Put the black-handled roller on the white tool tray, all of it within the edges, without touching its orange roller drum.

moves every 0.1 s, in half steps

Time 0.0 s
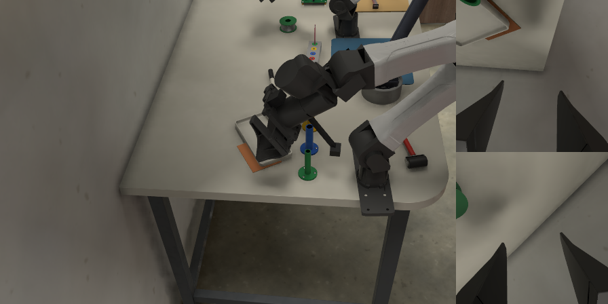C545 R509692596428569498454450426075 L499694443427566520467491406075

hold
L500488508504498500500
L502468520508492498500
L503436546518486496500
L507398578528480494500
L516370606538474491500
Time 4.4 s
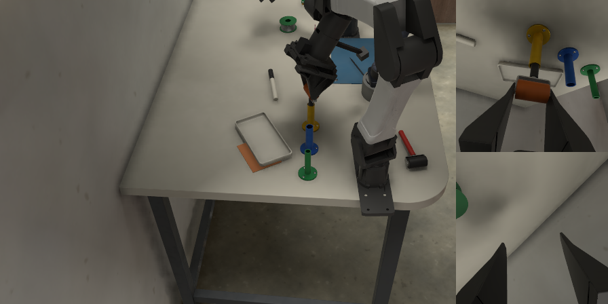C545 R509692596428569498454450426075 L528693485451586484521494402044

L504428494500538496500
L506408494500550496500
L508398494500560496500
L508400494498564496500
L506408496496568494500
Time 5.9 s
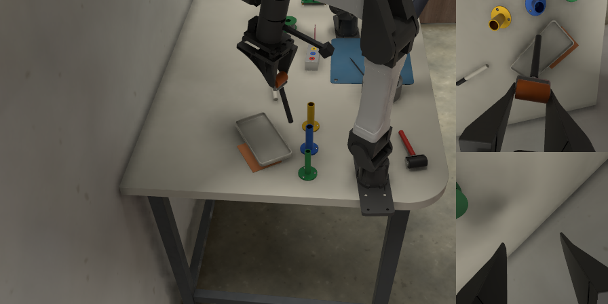C545 R509692596428569498454450426075 L508680479486599500431490428044

L430566489487592458500
L450558495491582464500
L470544500492566472500
L486528502496550480500
L494514502498534486500
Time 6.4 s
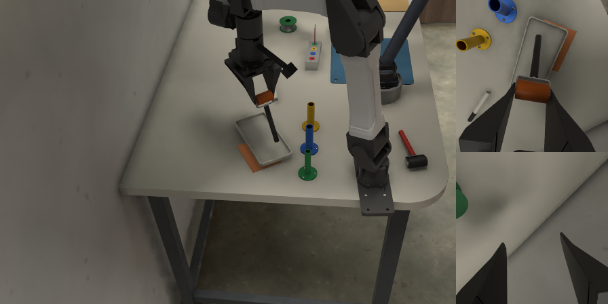C545 R509692596428569498454450426075 L501689478503600494409501459044

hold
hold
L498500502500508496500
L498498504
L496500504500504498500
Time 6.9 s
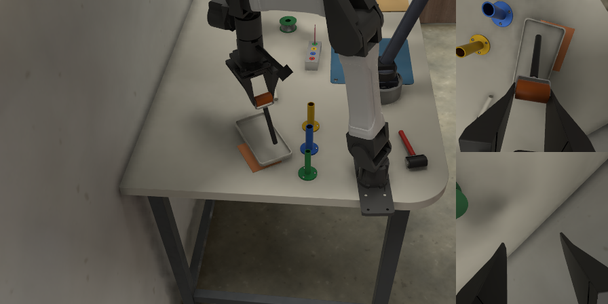C545 R509692596428569498454450426075 L501690478505600493406502465044

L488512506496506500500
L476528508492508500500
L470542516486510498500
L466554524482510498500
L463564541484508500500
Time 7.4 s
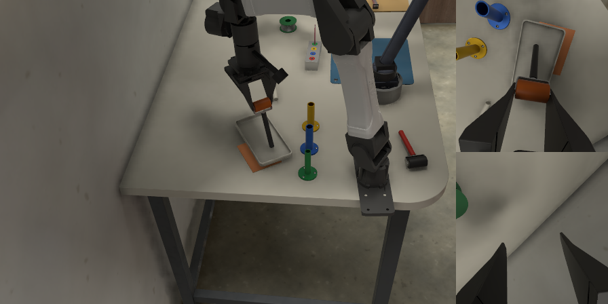C545 R509692596428569498454450426075 L500694478507599489406503467044

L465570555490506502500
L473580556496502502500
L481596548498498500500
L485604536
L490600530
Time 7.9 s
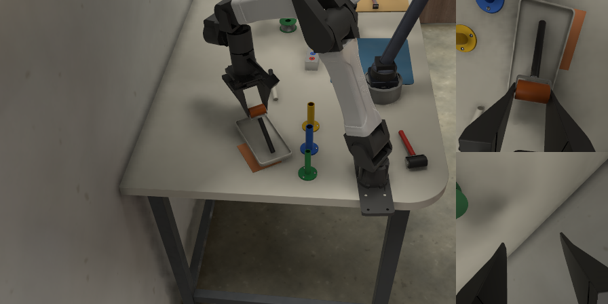C545 R509692596428569498454450426075 L497704485509598483405503469044

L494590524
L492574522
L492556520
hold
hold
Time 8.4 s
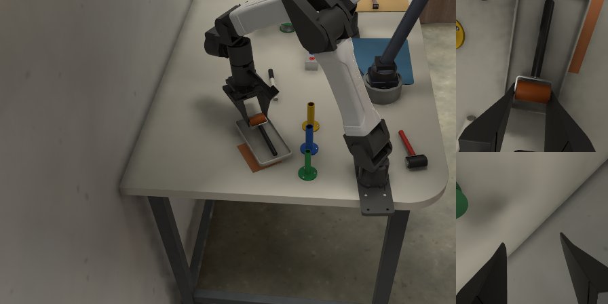C545 R509692596428569498454450426075 L497713486509598483405503468044

hold
L496526504500500500500
L496532494498500498500
L496538490
L496542490
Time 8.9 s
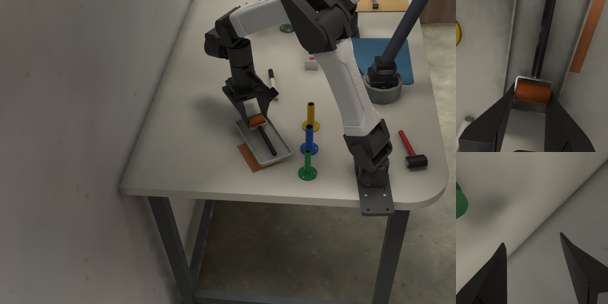C545 R509692596428569498454450426075 L496714487509598483405503468044

L498540490
L496534494498502498515
hold
hold
hold
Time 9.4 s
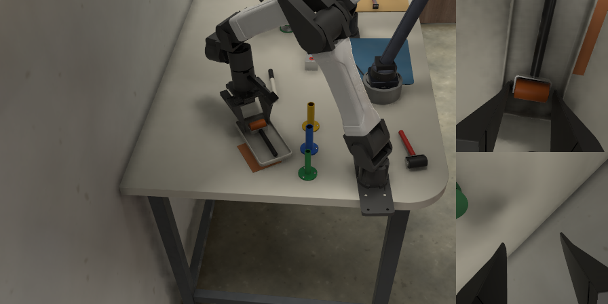C545 R509692596428569498454450426075 L496717486509598483405503468059

L498514494
L500500494
L500480494500500498500
L500444498500500500500
L500406504504500504500
L496388508510500516500
L492382512518500530515
